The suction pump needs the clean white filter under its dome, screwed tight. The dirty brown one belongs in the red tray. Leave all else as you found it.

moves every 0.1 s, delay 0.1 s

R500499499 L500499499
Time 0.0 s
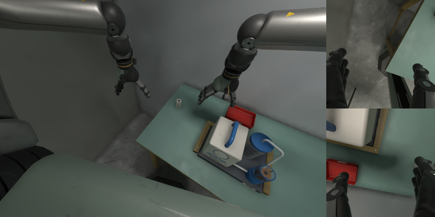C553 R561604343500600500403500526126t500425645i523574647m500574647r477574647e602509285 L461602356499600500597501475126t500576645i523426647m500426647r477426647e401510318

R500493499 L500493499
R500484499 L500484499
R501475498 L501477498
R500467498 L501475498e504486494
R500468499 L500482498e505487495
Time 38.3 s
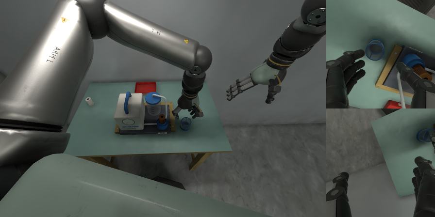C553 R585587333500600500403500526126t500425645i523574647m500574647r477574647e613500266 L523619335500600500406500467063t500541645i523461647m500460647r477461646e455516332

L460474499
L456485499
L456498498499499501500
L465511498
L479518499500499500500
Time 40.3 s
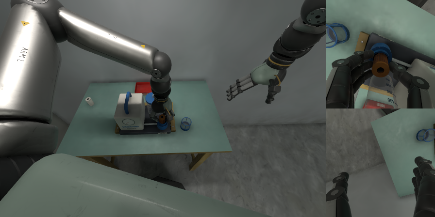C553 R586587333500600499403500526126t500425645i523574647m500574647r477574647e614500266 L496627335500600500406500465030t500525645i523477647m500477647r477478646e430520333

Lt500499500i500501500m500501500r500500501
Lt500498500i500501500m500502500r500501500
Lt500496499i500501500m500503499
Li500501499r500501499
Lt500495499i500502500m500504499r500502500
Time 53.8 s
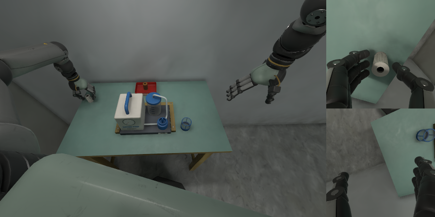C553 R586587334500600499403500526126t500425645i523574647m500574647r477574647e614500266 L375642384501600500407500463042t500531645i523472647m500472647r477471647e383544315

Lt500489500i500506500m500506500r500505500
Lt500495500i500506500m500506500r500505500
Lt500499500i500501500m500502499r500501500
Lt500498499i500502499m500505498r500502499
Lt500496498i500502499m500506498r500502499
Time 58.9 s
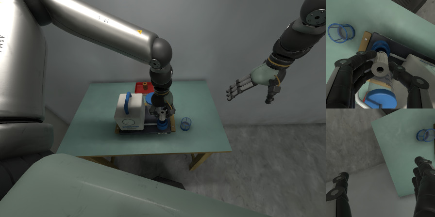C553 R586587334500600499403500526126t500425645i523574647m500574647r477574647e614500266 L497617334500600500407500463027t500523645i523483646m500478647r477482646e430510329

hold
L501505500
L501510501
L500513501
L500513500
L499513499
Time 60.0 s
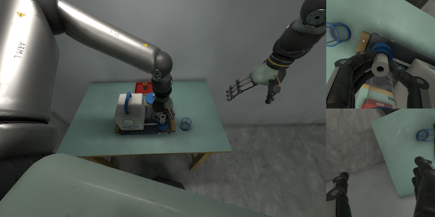C553 R586587334500600499403500526126t500425645i523574647m500574647r477574647e614500266 L497627335500600500407499463027t500523645i523483646m500479647r477482646e433516332

hold
hold
L500500499500501500500t500497499m500505498
Lt500499500m500502500
L500500499500502500500t500501500m500499500
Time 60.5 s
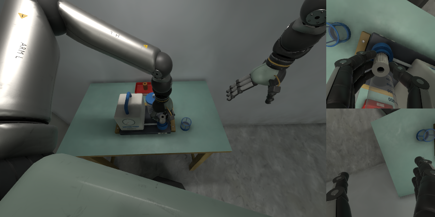C553 R586587334500600499403500526126t500425645i523574647m500574647r477574647e614500267 L497627335500600500407500464027t500524645i523483646m500479647r477482646e434516332

Li500499500r500499500
Li500498500m500499500r500498500
Lt500501500m500498500
Lt500503500i500496500m500497500r500496500
L499499499t500507500i500491501m500492500r500492501
L499497499t500502500i500495501m500498500r500497501
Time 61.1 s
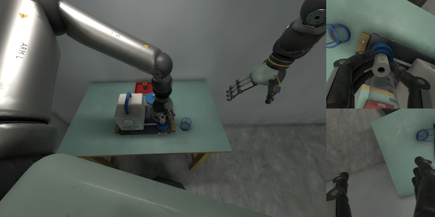C553 R586587334500600499403500526126t500425645i523574647m500574647r477574647e614500266 L497627335500600500406500465032t500526645i523481646m500477647r477480646e434516332

L499486499501499500500t500503500i500494501m500497500r500495501
L502472499501497500500t500505500i500493500m500496499r500494500
L513465499500494500500t500508500i500490500m500492499r500490500
L527468499500491500500t500511500i500488500m500490500r500488500e521484494
L541480500500489500500t500512500i500488500m500488500r500488500e537491498
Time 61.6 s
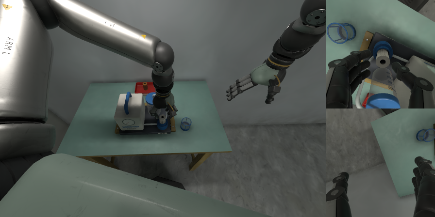C553 R586587333500600499403500526126t500425645i523574647m500574647r477574647e614500266 L500618335500600500408500461045t500533645i523471647m500470647r477471647e433511330

L549495500499488500500t500511500i500489500m500489500r500489500e546503502
L550512500499488500500t500507500e550514504
L545523500500489500500
L532529499501492499500r500498500
L518530499501495499500
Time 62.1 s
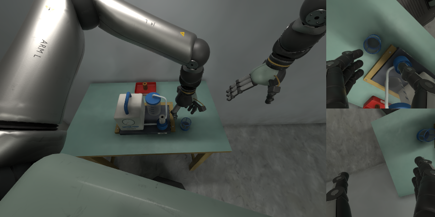C553 R586587334500600499403500526126t500425645i523574647m500574647r477574647e613500266 L524618335499600499419499442071t500545645i523457647m500457647r477457647e456513330

L507520499
hold
hold
hold
L499510500t500499500i500501500m500501500r500501500
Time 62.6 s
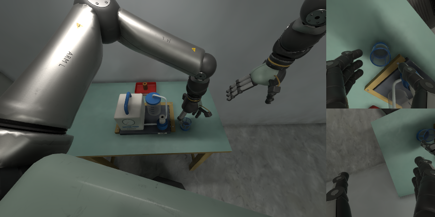C553 R585587333500600499403500526126t500425645i523574647m500574647r477574647e614500266 L529627335500600500421500439072t500546645i523457647m500456647r477457647e463520331

L499520500t500495500i500505500m500505500r500505500
L498524500e506514503
L498521500t500495500i500505500m500505500r500505500
L499516499t500495500i500505500m500505500r500505500
L499512499t500495500i500505500m500505500r500505500
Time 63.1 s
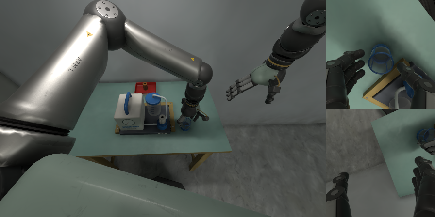C553 R586587333500600499403500526126t500425645i523574647m500574647r477574647e613500266 L529636335500600500421500439063t500542645i523461647m500460647r477461647e465526333

L499506499t500495500i500505500m500505500r500505500
Lt500495500i500505500m500505500r500505500
Lt500495500i500505500m500505500r500505500
Lt500495500i500506500m500505500r500505500
Lt500500499i500506500m500501500r500505500
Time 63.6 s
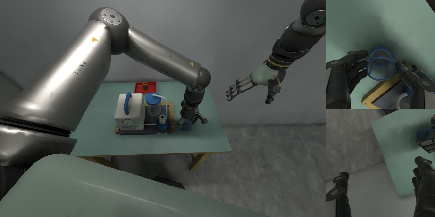C553 R585587333500600499403500526126t500425645i523574647m500574647r477574647e614500266 L529639335500600500421500439052t500536645i523468647m500466647r477468647e465528333

Li500506500r500505500
Lt500501500i500506500r500506500
Li500506500r500506500
Li500506500r500505500
Li500506500r500506500
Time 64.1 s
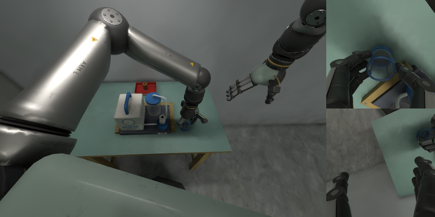C553 R586587333500600499403500526126t500425645i523574647m500574647r477574647e614500266 L529639335500600500421500439052t500536645i523475647m500467647r477474647e465528333

Li500501500r500506500
Li500502499r500501499
Lt500490498i500506498m500505499r500504498
Lt500480495i500511496m500510498r500508497
Lt500474492i500514495m500513497r500512496
Lt500475493
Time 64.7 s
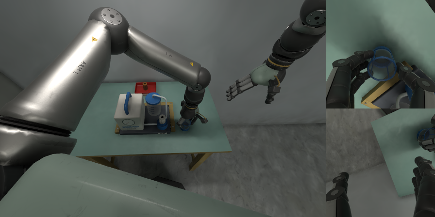C553 R585587333500600499403500526126t500425645i523574647m500574647r477574647e614500266 L529639335500600500421500439049t500536645i523479647m500469646r477479646e465528333

L499497499i500515495m500513497r500513496
L498485499500499500500
L496471499500498500500
L490460499500495500500e485475496
L483454499500493500500e478471495
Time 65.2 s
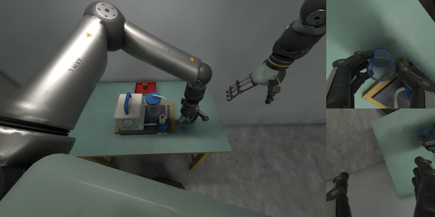C553 R585587333500600499403500526126t500425645i523574647m500574647r477574647e613500266 L529635335500600500422500438048t500535644i523479647m500469646r477479646e463524333

L477452499500491500500e472473495
L472456499500491500500e468476494
L466461499499491500500e464478493
L462467498499491500500
L458479498500491501500
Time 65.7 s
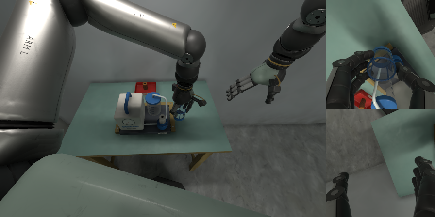C553 R586587333500600499403500526126t500425645i523574647m500574647r477574647e613500266 L516609335500600500433500426048t500535644i523479647m500469646r477479646e446509330

L456492498500492501500
L465508498500495500500
L477517499500497500500
L489514499
L497505499499500501500
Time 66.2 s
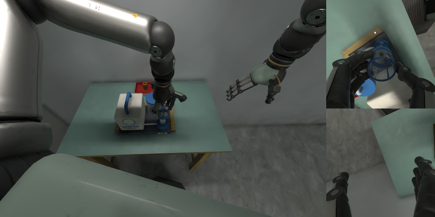C553 R586587334500600500403500526126t500425645i523574647m500574647r477574647e614500267 L498608335501600501442501418048t500535644i523479647m500469646r477479646e428510329

hold
hold
L500507500
L500515500e506506504
L500519500
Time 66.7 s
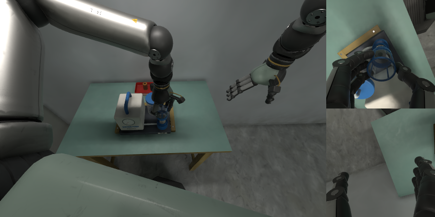C553 R586587334500600500403500526126t500425645i523574647m500574647r477574647e614500267 L497611335500600500442499418048t500535644i523479647m500469646r477479646e428511329

L500518500
L500516499
L500512499
L499509499
L499507499
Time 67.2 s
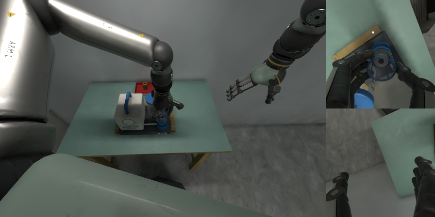C553 R586587333500600499403500526126t500425645i523574647m500574647r477574647e614500266 L497620335499600499442499418048t500535644i523479647m500469646r477479646e430516332

hold
hold
L500499499
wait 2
L500499499500500500500
L500499499500505500500
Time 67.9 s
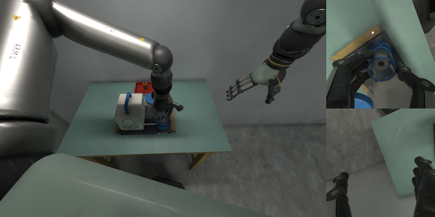C553 R586587334500600499403500526126t500425645i523574647m500574647r477574647e614500266 L497622335500600500442500418048t500535644i523479647m500469646r477479646e430517332

L500499499500514500500
L500499499500527500500e504494498
L500499499500543500500
L500499499501552500500
L499499500501554500500e505491497
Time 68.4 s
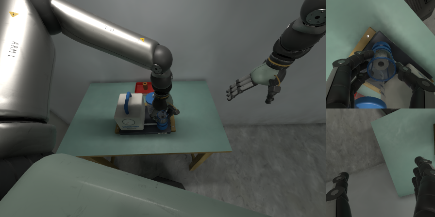C553 R586587334500600499403500526126t500425645i523574647m500574647r477574647e614500266 L497622335500600500414500448048t500535644i523479647m500469646r477479646e431515332

L499499500500556500500
L499499500500556500500e507490496
L499499500501556500500
L499499500501556500500
L499499501501554500500e507490496
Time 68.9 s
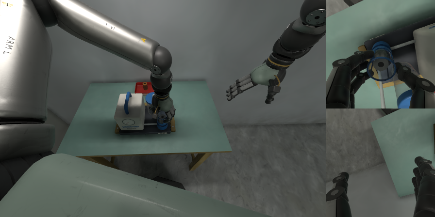C553 R586587334500600499403500526126t500425645i523574647m500574647r477574647e614500267 L497622335500600500412500547048t500535644i523479647m500469646r477479646e433510330

L499499501501554500500e506494497
L500499501501555500500e501501501
L500499502501556500500
L500500502501556499500
L500499502501555499500e500501500
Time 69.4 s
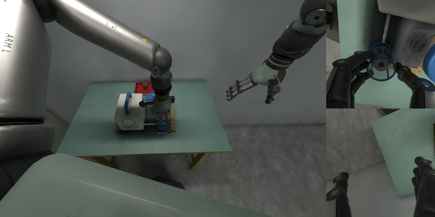C553 R586587334500600500403500526126t500425645i523574647m500574647r477574647e614500267 L497623335500600499496501600048t500535644i523479647m500469646r477479646e435508329

L501499501501555500500
L501500501501555500500e502501501
L501499501501555499500e499504502
L501499501501556499500
L501500501501556499500e501502501
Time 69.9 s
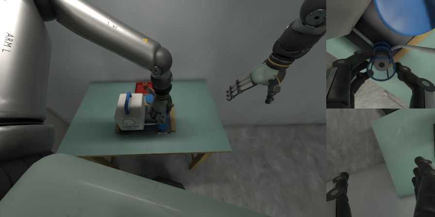C553 R586587334500600499403500526126t500425645i523574647m500574647r477574647e614500267 L497622335499600499583501555048t500534644i523479647m500469646r477479646e435508329

L502499501501556499500e499503502
L502499501501555499500
L502500500501556499500e500502501
L502499500500555499500
L502499500500555499500
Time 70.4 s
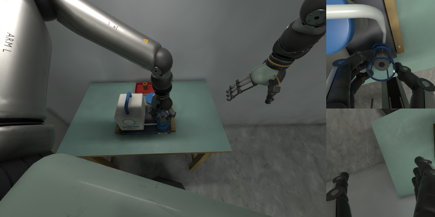C553 R586587334500600499403500526126t500425645i523574647m500574647r477574647e614500267 L497623335499600500589501455048t500534644i523479647m500469646r477479646e436508329

L502500500500556499500
L501499499500555499500
L501499499500543499500
L501500499500522499500
L501499499
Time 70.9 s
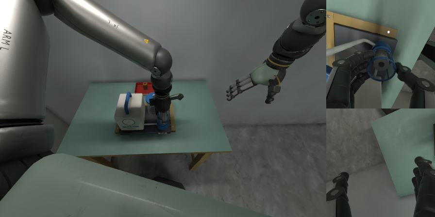C553 R586587334500600499403500526126t500425645i523574647m500574647r477574647e614500267 L497623335499600500514500401048t500535644i523479646m500469646r477479646e437505327

hold
hold
Lt500488498i500507498m500507499r500507498
L501499499499498500500t500499500i500501500m500501500r500501500
L501499499499496500500t500501500i500499500m500499500r500499500
L501500499500496499500
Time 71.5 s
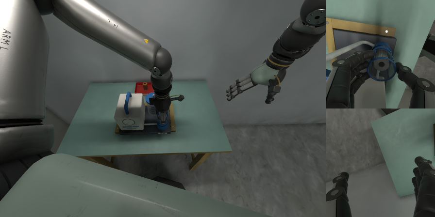C553 R586587334500600499403500526126t500425645i523574647m500574647r477574647e614500266 L497623335499600500510500401050t500536645i523478647m500469646r477478647e437504327

L501500498500496499500t500500499i500499500m500499500r500499500
L500500498500492500500t500500499i500498500m500499500r500499500
L500500499500474500500t500504500i500494500m500495500r500495500
L500500499499454500500t500507501i500488500m500492500r500489500
L499499499499445500500t500507501i500487500m500494500r500485499e496510505
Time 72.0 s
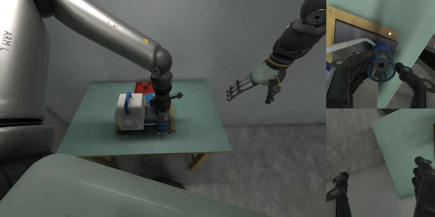C553 R586587334500600499403500526126t500425645i523574647m500574647r477574647e614500266 L497623335500600500538500408055t500538644i523475647m500465646r477474647e436506328

L499499499500444500500t500503500m500498500
L499499499500445500500t500499500m500501500r500495500
L499500499500444500500m500502500e496510504
L499500499499443500500t500497500r500502500
L500499499499444500500t500497500
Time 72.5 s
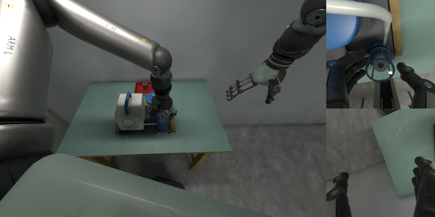C553 R586587333500600499403500526126t500425645i523574647m500574647r477574647e614500266 L497623335500600500599500487062t500542645i523463647m500462646r477462647e433511330

L500499499500444500500t500497500r500501500
L499499500500445501500e498508504
L499500499499445500500
L500499499500444500500
L499500499500443500500e499509503
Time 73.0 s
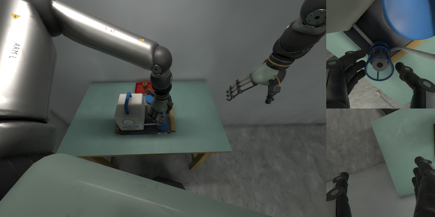C553 R586587334500600500403500526126t500425645i523574647m500574647r477574647e614500266 L497623335500600500562500579058t500539645i523463647m500463646r477463647e431516332

L500499500500444500500
L499499499499444500500
L499499499499444500500e497510503
L499500499500444500500
L500500499500445500500e501507502
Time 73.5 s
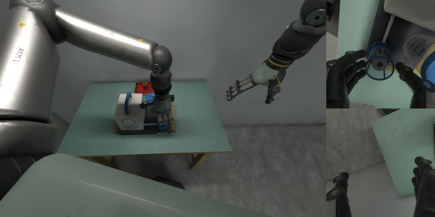C553 R586587333500600499403500526126t500425645i523574647m500574647r477574647e614500266 L497623335500600500462500592058t500539645i523463647m500463646r477463647e429521333

L500499499499445500500e501504501
L500499499499445500500e504496499
L499499499500444500500
L499499499500448500500
L499500499500467500500
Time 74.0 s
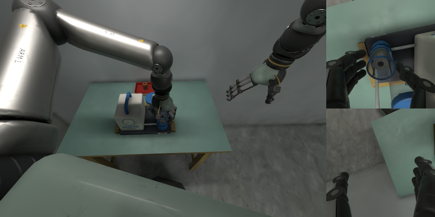C553 R586587334500600500403500526126t500425645i523574647m500574647r477574647e614500266 L497623335500600500401500514058t500539645i523463647m500463646r477463647e429522334

Le502500500
hold
hold
Lt500498500i500502500m500502500r500502500
L499499499500501500500t500495500i500505500m500505500r500505500
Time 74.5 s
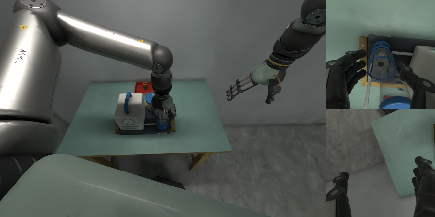C553 R586587334500600499403500526126t500425645i523574647m500574647r477574647e614500266 L497622335500600500400500495058t500539645i523463647m500463646r477463647e429523334

L499499498500502500500
L499499498500502500500t500495500i500505500m500505500r500505500
L499499498500502500500t500501500i500505500m500505500r500505500
Lt500501500i500505500m500501500r500505500
L500500499500501500500i500505500m500499500r500505500
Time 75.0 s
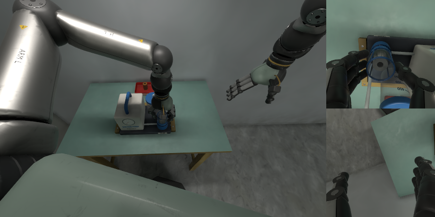C553 R586587333500600499403500526126t500425645i523574647m500574647r477574647e614500266 L497622335500600500400500498051t500536645i523469647m500467647r477469647e429523334

L499500499500502500500i500505500r500505500
L499499499500502500500i500505500r500505500
L499499499500502500500i500505500m500501500r500505500
Li500505500r500505500
L500500499500505500500t500499500i500501500m500501500r500501500
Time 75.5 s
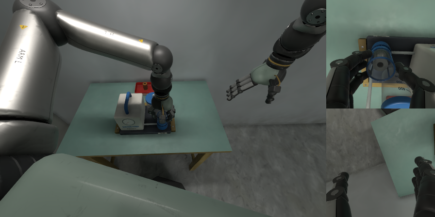C553 R586587333500600499403500526126t500425645i523574647m500574647r477574647e614500266 L497622335500600500400500501053t500537645i523476647m500466647r477476647e429523334

L499500499500524500500t500490498i500505498m500505499r500504498
L499500499500545500500t500480495i500509497m500509498r500508497e502493499
L499499499501554499500t500475493i500513496m500513498r500511497
L499499499501556499500i500513496m500512498r500511497
L500499499500556500500t500477494i500515496m500514498r500512497e504492498
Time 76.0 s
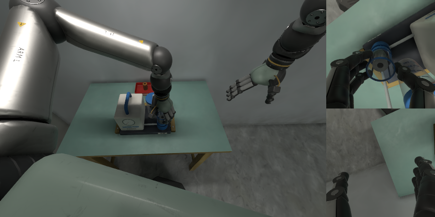C553 R586587333500600499403500526126t500425645i523574647m500574647r477574647e614500266 L497623335500600500422500562048t500534644i523476647m500467646r477477646e429521333

L500499499501555501500m500514497
L500499499501556500500e505490497
L499499499501556500500
L500499499501557500500
L500499499500555500500e505490497
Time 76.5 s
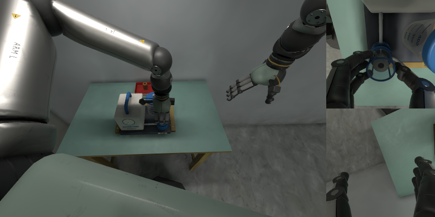C553 R586587334500600499403500526126t500425645i523574647m500574647r477574647e614500266 L497623334500600500515500599048t500534645i523477647m500468646r477478646e431516332

L500499500500556499500
L500499499501555499500
L500499499501555499500e506490496
L500499499501555500500
L500499499501556500500
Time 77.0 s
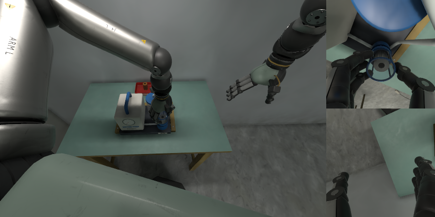C553 R586587334500600499403500526126t500425645i523574647m500574647r477574647e614500266 L497623334500600499593500537048t500534645i523477647m500468646r477478646e433511330

L500499499501556499500
L500499499500555499500e500499500
L501499499500555499500
L501499499500556499500
L501499499501556499500e499503501
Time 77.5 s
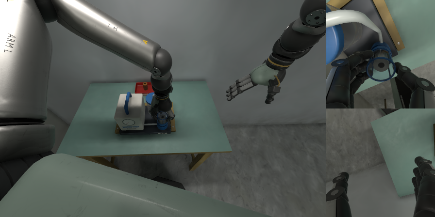C553 R586587333500600499403500526126t500425645i523574647m500574647r477574647e614500266 L497624335499600500579500438048t500534645i523477647m500468646r477478646e436508329

L501499499501555499500
L500499498500551499500
L501499498500532500500
L501499498500512500500
hold
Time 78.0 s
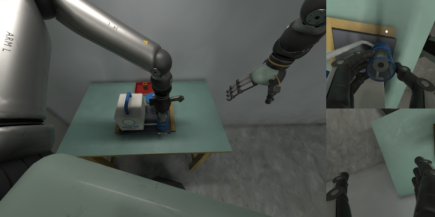C553 R586587333500600499403500526126t500425645i523574647m500574647r477574647e614500266 L497623335499600501509501400048t500534645i523477647m500468646r477478646e436507328

hold
L500499499500500500500
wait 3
L500499499500500500500
hold
hold
